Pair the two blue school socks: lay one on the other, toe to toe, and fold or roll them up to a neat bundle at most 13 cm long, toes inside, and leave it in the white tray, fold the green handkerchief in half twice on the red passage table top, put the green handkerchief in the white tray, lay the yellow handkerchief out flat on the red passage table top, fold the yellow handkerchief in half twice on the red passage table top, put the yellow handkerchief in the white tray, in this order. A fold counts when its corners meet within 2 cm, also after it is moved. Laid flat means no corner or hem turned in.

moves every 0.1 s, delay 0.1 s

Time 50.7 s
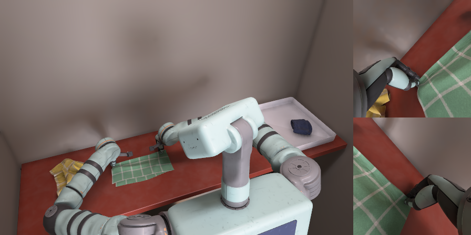C540 R475736475500600500464500593001t513530604i517543605m503545605e556671449 L425735456500600500535500406000t512468604i519458605m503457605e408695364

Ri501511500 Lt501510501i499485499
Rm500503500 Lt500505500i499493499
Lt500501500i500498500m500499500
R502497499i500499500 L501497499
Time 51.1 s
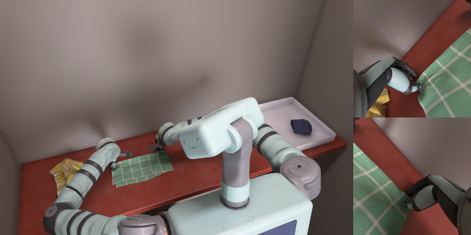C540 R475735475500600500464500593020t513523605i518556605m503556605e556671449 L425735456500600500535500406021t513477605i518443605m504444606e408695364

R502489499500498500500 L501490499500502500500
R501479498500495500500t500498500i500501500m500502500 L502482499500505500500t500502500i500498500m500498500
R502470494500490500500t500493500i500507500m500507500e509482504 L503475498500511500500t500507500i500493500m500493500
R504465488500484500500e515479505 L505469496500516500500
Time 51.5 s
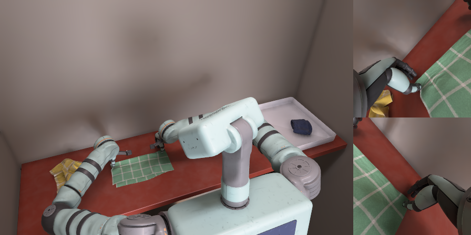C540 R475730475500600500459500591021t513522605i518556605m503557605e559666450 L425731456500600500530500405022t513478605i518443605m503443606e406691364

R505463478500482500500 L508465493500518500500
R507464469500482500500 L512463490500519500500
R508470465500481500500 L514466488500519500500
R508474465500481500500 L515470487500518500500
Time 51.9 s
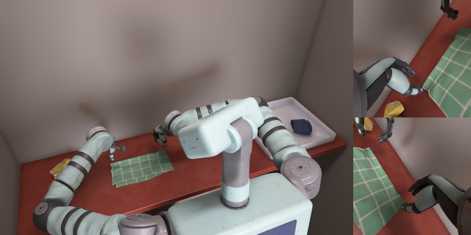C540 R478714464500600501436499577033t513516605i518562606m503562605e568657451 L429716453500600500502500400034t513484605i518437605m503437606e403684361

R507479470499482500500 L514476488500518500500
R505484477499483500500 L511481490500517500500
R503491486499489500500 L506489494499511500500
L502495498
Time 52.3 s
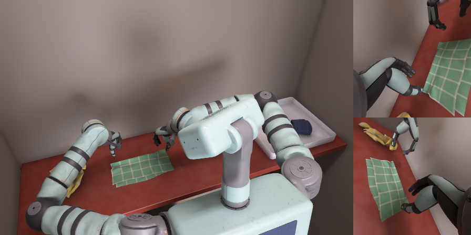C540 R480707452500600500418499557033t513516605i518562606m503563605e573654452 L434706448499600500475500403034t513484605i518437605m503437606e402680360

hold
R501498499500500500500
R501499498 L501500498500499500500t500496500i500503500m500503500
R497505492 L500506494500494500500t500494500i500505500m500506500
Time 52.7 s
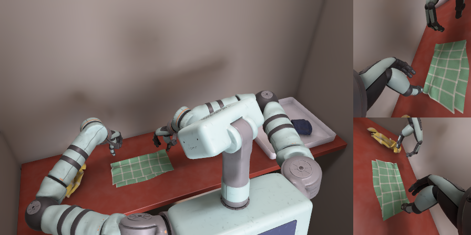C540 R480707452500600500417500556033t513516605i518562606m503563605e573654452 L434706448500600500475500403034t513484605i518437605m503437606e402680359

R492513485 L498514490500490500500i500505500
R488518480 L495521486500489500500t500498500m500502500
R485522476 L494525483500488500500t500495499i500503499m500502499
R483525474 L494528482500488500500t500498500i500502500m500502500
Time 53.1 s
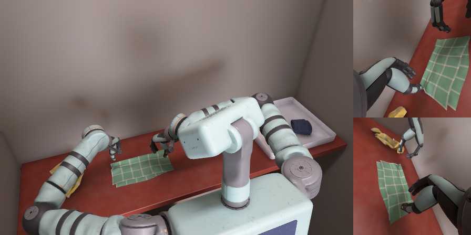C540 R475713445500600500417500556033t513516605i518562606m503563605e565659451 L432714444500600500490500401024t513479605i518442605m503442606e400683353

R483527473 L495531483500488500500t500495499i500503499m500502499
R487529476 L496530486500488500500t501491498i500506499m500504499
R490529482 L498528490500488500500t500501500i500500501m500501500
R494527489 L500524494500490500500i500498501
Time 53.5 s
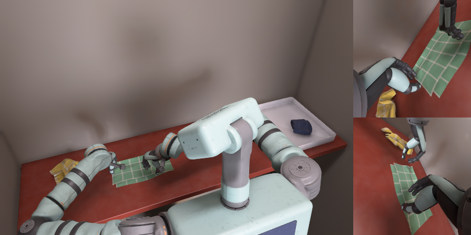C540 R468726434500600500417500556033t513516605i518562606m503563605e555668448 L430728437500600500508500400013t513472603i518447604m504446604e400688346

R497523494e492515496 L500520497500492501500i500497501m500498501
R500517497 L501515498500495501500i500499500
R501511498 L501509499
R501505499 L501504499
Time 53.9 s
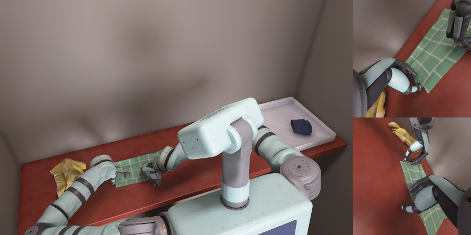C540 R466736432500600500417500556033t513516605i518562606m503563605e552673447 L429736436500600500519500402019t513476604i518445605m504444605e401692346

hold
hold
R501502500m501500500
Lt500498500i500502500m500503500
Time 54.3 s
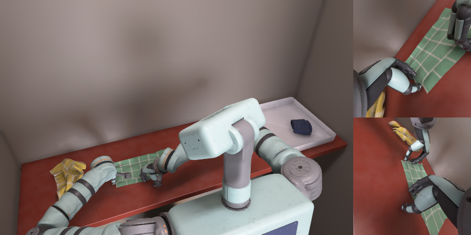C540 R466736432500600500417500556033t512516605i518562605m503562605e552673447 L429736436499600501519501402020t513476604i518444605m504444605e401693346

Lt500496500i500504500m500505500
Rt501499500 Lm500505500
Rm500501501 Lt500496500i500502500m500505500
Lt500496500i500498500m500505500
Ri499500500 Lm500505500
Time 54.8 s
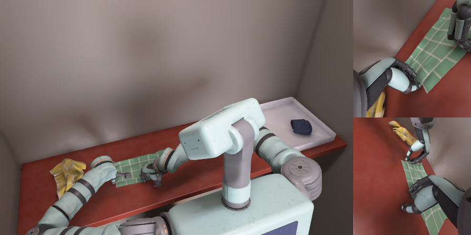C540 R466736432499600500417499556033t512516604i518562605m504562605e552673447 L429736436499600501519501402011t513473604i517447605m504450605e401693346

Lt500496500m500505500
Rt501499500 Lt500495500m500500499
Lm500499500
Lt500494500
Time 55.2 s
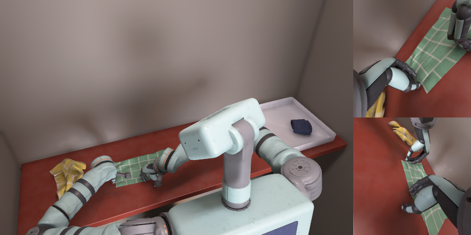C540 R466736432499600500417499556033t512516604i517562605m504562605e552673447 L429736436499600500519501402010t513471605i517445605m504452605e401692346

Lt500494499
Lt500493499i500499500
Ri501501499m499502501 Lt500492499
hold
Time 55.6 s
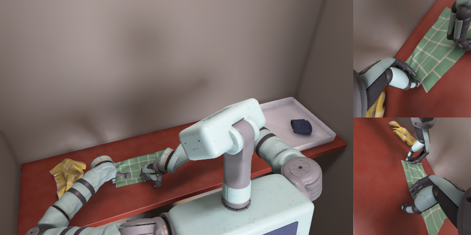C540 R466736432499600501417499556033t512516604i517562605m504562605e552673447 L429736436500600500519500402007t513467605i517444605m504451606e401692346

Ri501500500 Lt500492499i500499500
Li500501500m500502499
Lt501489496i500505499m500504498
Lt502483493i500511498m500508498
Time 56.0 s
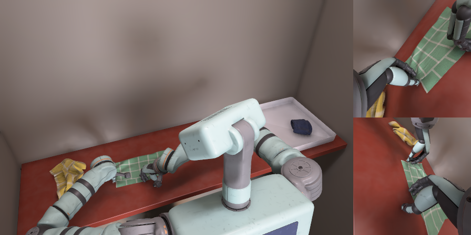C540 R466736432499600500417499556033t512516604i518563605m503562605e552673447 L429736436500600500519500402002t513463605i517444605m503452605e401692346

Rt502499501m500502501 L500503500t502481492i500511497m500507498
L501496499t501488495
L502488499
L503483501
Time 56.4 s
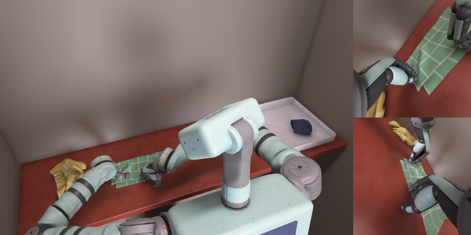C540 R466736432500600500417500556034t513515605i518563605m503562605e552673447 L429735436500600500519500402000t513454602i518448604m503456604e401691346

Rm500503501 L504483501
L504489500
Lt501492496
Rt501499500 L501498500
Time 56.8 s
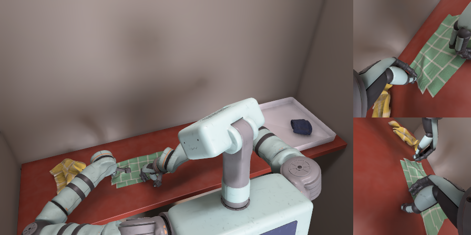C540 R466736432500600500417500556034t513516605i518563605m503563605e552673447 L430730436500600500519500402000t513454602i518448604m503456604e400689347

hold
Lt500499499i499502500m501500500
Lt500505501i500499501m500499501
Rt501500500m501503502 L501499500
Lm500499500
hold
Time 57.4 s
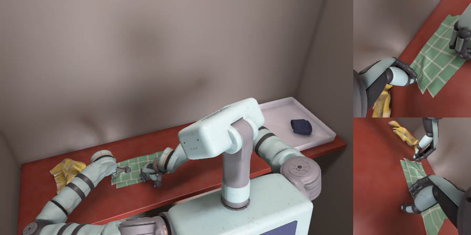C540 R466736432500600500417499556034t513516605i518563605m504562605e552673447 L430730436500600500519500402000t514458603i518447605m503456605e400689347

L500499500t499499499i500502499m500500499
hold
Rt500500499m500504501 Lt499501501i499500500m500499501
L501500499500504500500t499504501m500498501
L501501499500510500500t499511502i500498500m500494501
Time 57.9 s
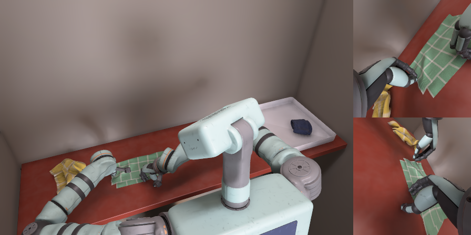C540 R466736432499600501417499556034t513515604i518563605m504562605e552673447 L430731436500600500516500401000t514458603i518447605m503455605e400689347

Rt499501500 L500502498500514500500t499518502i500496500m500489501
L500504498500516500500t499519501i500495500m500488500
Rm500504502 L500505499500516500500m500492500
L500506499500516500500
